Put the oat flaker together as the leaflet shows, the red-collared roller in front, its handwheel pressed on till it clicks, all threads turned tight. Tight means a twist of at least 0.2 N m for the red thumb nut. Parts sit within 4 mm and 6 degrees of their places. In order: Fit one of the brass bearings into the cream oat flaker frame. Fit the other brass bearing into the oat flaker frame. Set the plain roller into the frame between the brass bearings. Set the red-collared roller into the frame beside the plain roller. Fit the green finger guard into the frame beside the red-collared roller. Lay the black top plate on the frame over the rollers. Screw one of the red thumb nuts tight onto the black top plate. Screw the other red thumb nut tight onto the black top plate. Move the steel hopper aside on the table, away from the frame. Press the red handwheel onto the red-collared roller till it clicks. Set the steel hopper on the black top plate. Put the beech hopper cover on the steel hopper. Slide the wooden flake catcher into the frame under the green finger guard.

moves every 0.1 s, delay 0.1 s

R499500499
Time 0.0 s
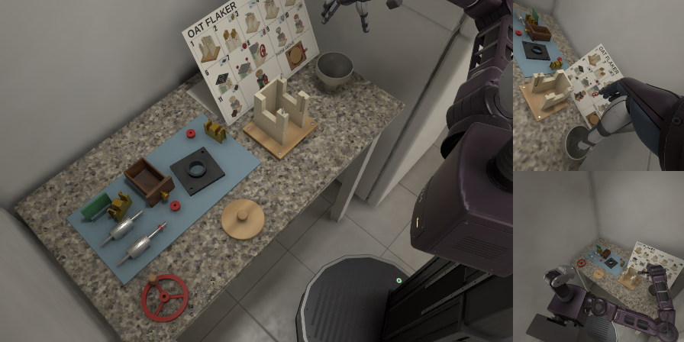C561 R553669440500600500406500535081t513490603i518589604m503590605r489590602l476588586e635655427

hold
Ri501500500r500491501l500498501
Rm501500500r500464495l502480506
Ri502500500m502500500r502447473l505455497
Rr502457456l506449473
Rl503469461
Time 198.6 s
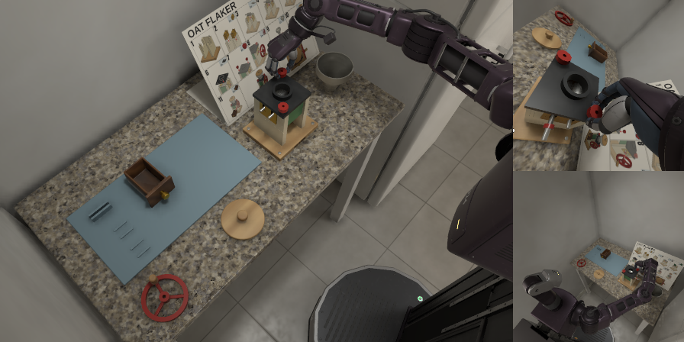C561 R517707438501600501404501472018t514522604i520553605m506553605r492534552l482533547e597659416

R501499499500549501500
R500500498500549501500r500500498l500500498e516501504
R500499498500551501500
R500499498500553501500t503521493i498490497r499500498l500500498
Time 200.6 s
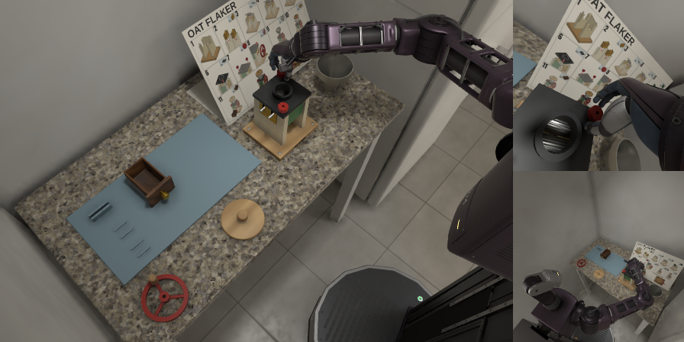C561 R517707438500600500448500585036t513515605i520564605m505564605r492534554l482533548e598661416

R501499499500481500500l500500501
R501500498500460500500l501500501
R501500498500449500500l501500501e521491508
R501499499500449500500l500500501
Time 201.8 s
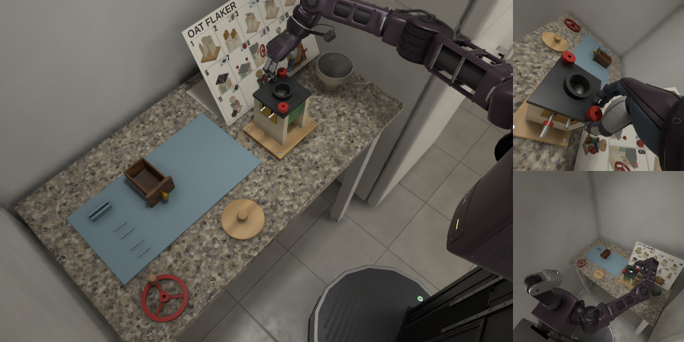C561 R517707438500600500414500448036t513515605i520564605m505564605r492534555l482533550e589658414

hold
Rt500505500i500495500m500495500
hold
R500499498t500505500i500495500m500495500
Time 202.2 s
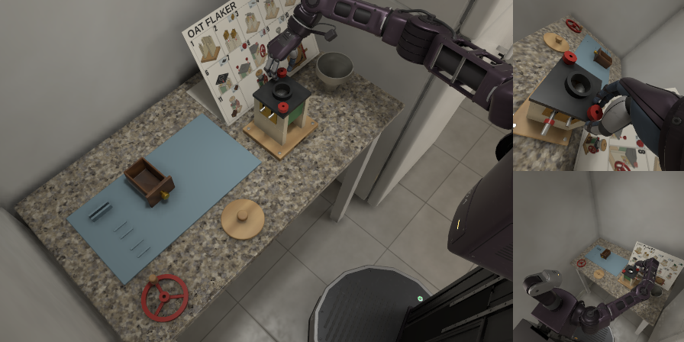C561 R517707438500600500414500448030t513518605i520560605m505560606r492534555l482533550e589658413

Rt500505500i499495500m500494500
Ri500495500m500494500
Rt500499500i500495500m500494500
Ri500495500m500499500
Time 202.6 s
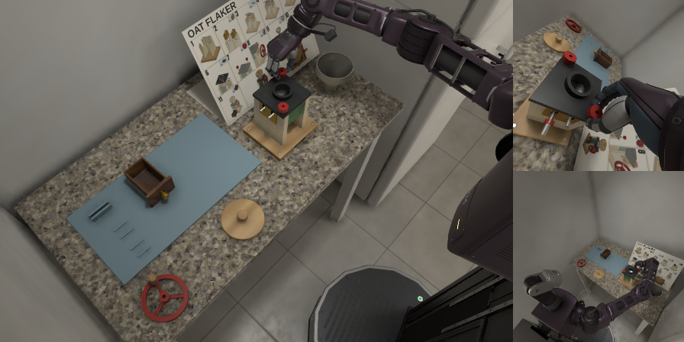C561 R517707438500600500414500448022t513520605i520555605m505555606r492534555l482533550e589658414

Ri500494500
Rt500505499i499499500m500497499
Rt501516497i499494498m500492497r500500499l501500499
Rt501520495i498492497m499490496r500500497l501500498
Rt502521494i498490496m499489496
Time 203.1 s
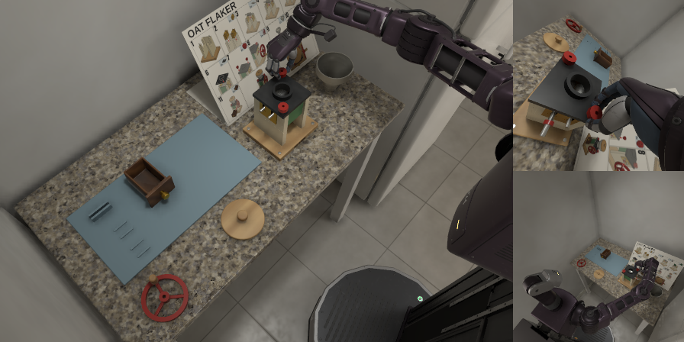C561 R517707438500600500414500448019t513521605i520552606m506554606r492534555l482533549e589658414

R501499499501505500500t501520493i498489496m499489495l501500498
R501499500501520500500m500489495r500500498l501500498
R502499500501534500500t502522492m500488494r500500498
R502498500500541500500t502525491i498487495m500487494r500500498l500500498
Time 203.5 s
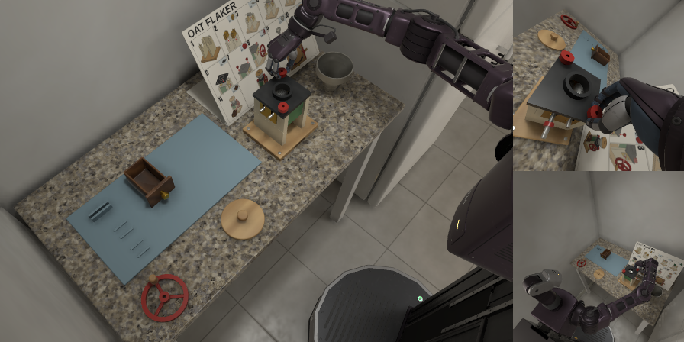C561 R517707438500600501407501464018t513522604i520552605m505553605r492533552l483533547e598659417

R502499499500542501500t502527489i498486494m499485493r500500498l500500498e526493510
R501499499500542501500i497485494m499484492r500500498
R501498499500537501500r500501498l500501499
R501498500500522501500l500501499
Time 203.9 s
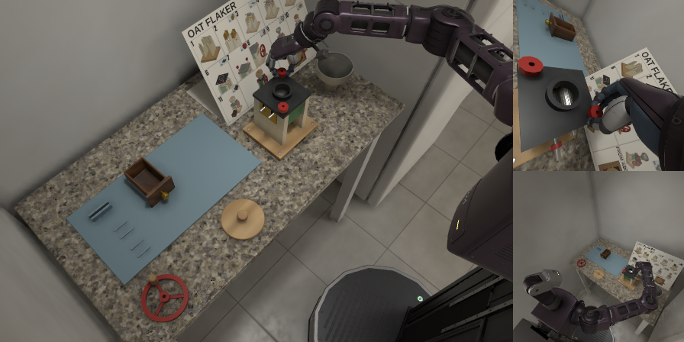C561 R517707438500600501402500521017t512523604i520552605m505554605r492533549l483533545e605657419

hold
hold
R502498500500521500500t504527489r499501499l500501499
R502498500500539500500
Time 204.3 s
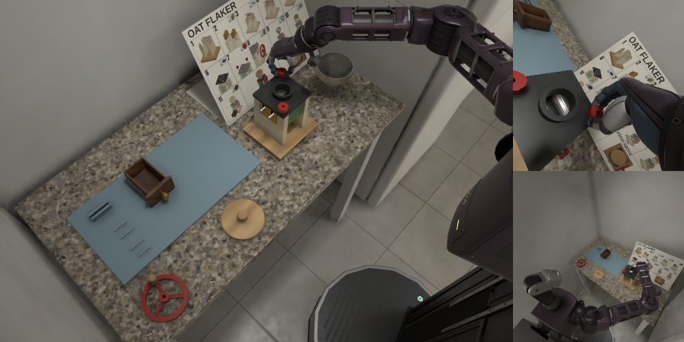C561 R517707438500600500406500535018t512523604i520552605m505554605r492534548l482534544e605657419

R501498500501533500500
R502498500501516500500
hold
R502498500
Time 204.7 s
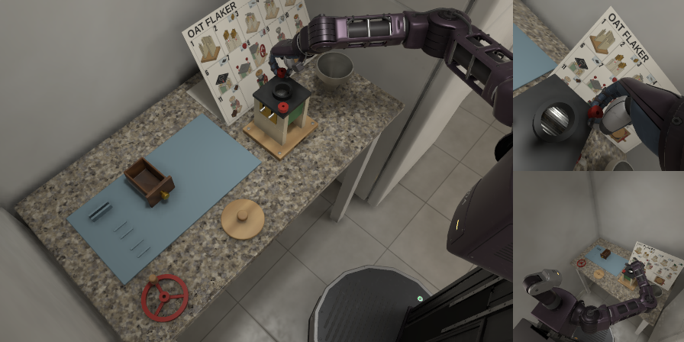C561 R517707438500600501425500566018t511523604i520552605m505554605r491535547l482535543e603658418

R502498500500502500500
R502498500500515500500
R502498500500529500500
R502498500501526500500
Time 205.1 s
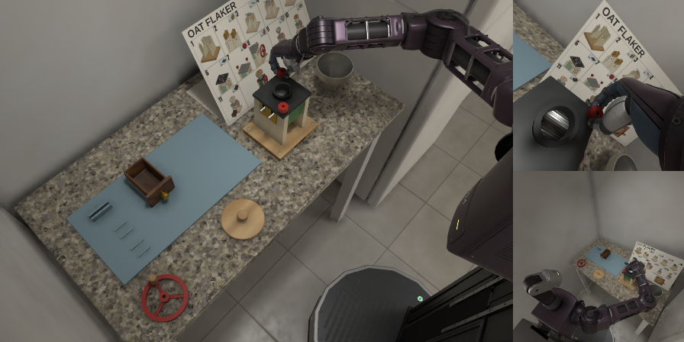C561 R517707438500600500439500579018t510523604i520552605m506555605r491535547l482535543e600659417

Rt507527490i498487495m499483492r500501499
hold
Rt510528489
Rt508523492i498490496m498485493
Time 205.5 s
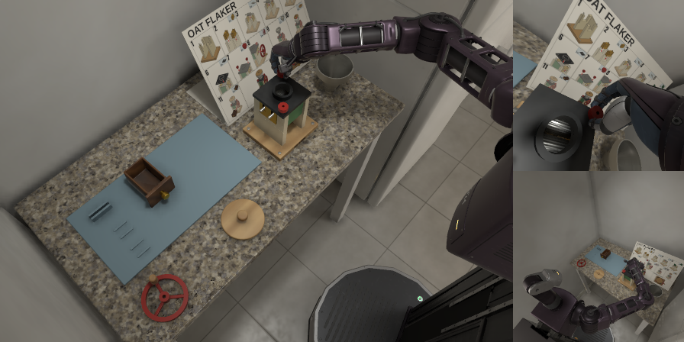C561 R517707438500600501448499585018t509523604i520551605m507555605r491536547l482535543e598660417

Rt503509498i499496499m499494498
Rt499499500i500501500m500501500
Rt499497500i500503500m501503500
Rt500496500i499505500m500504500
R502499499t502492500i500511500m499509500r500500501l500499502
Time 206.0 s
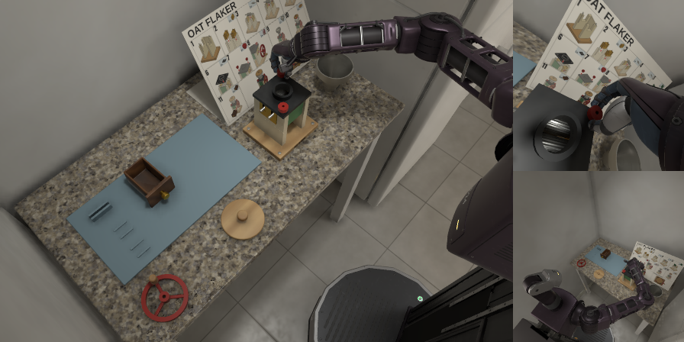C561 R517707438500600501448499585024t508520604i521555605m507558606r491536547l482535543e599660417

Rt503494500i499511499m499507499r500498505l500499505
Rt503497500i499507499m499504499r500499504l500499504
Ri499501500r500498504
Rm500499500r500500504l500500501
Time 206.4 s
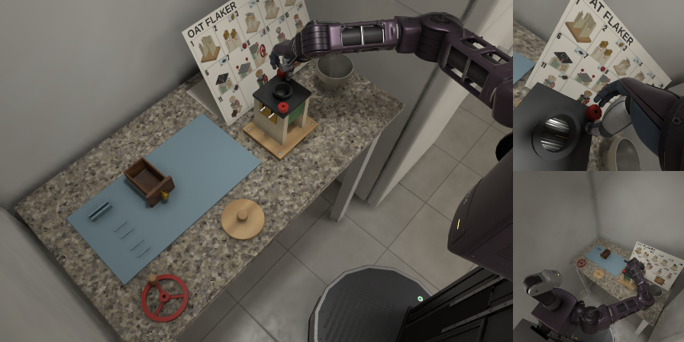C561 R518707438500600501448499585038t512514604i520565605m505564605r492534551l482533547e598660417

Rr500500504l500500501
Rr500500502l500500501
Rr500500501l501500501
Rl501500501
hold
Rl500500501
R500499498499500500500
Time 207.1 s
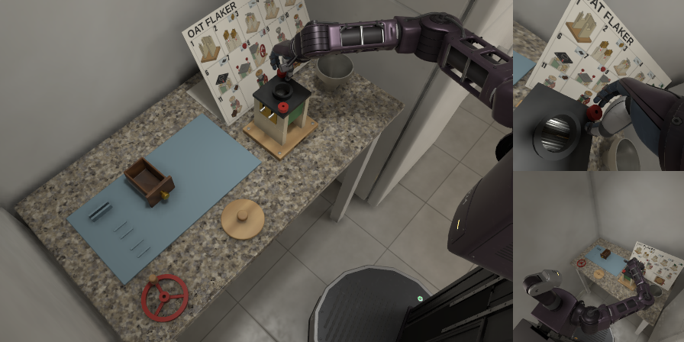C561 R518707438500600501448499585037t512514604i520564605m506563605r492534555l482533549e598660417

R499499498499498500500
R499500498499481500500t501501500
R500500499499461500500
R502499499500451500500e519491508
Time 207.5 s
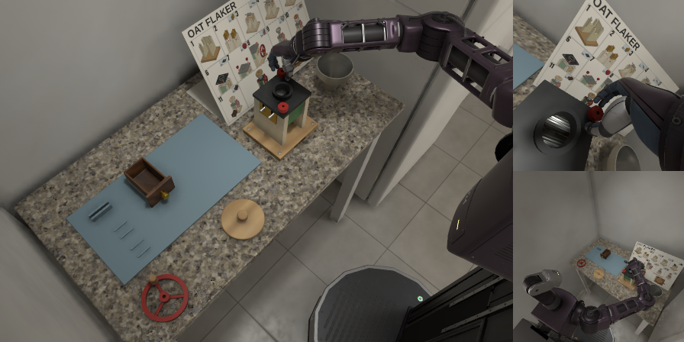C561 R517707438501600499428501569036t512515604i520564605m506563605r492534555l482533549e602659418

R502498499500450501500
R500498498500451501500
R500499499500451501500
R500499499500451500500
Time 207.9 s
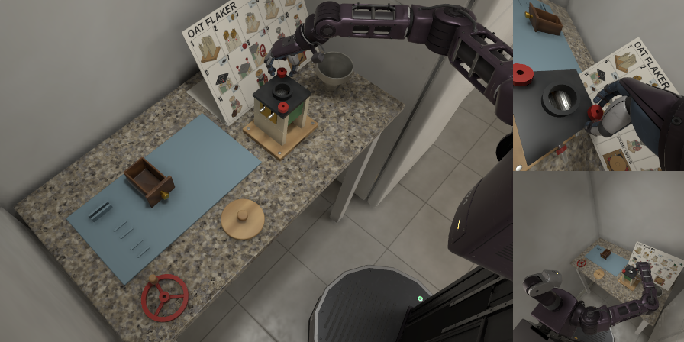C561 R518707438501600500400501507036t513515604i520564605m506563605r492534555l482533549e604657419

R500499499500451500500
R500499498500454501500e457495486
R500499497500470501500
hold
